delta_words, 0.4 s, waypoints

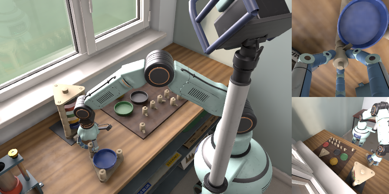R -237 943 717, -2 100 1, -35 0 -94, 23, tips 0 -19 146, 17 10 146, -18 10 146. Base. Camera 1041, 1 66 75, 100 -2 0

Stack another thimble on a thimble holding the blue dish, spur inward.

R down 6 close 14t500502499i496498498m503498499
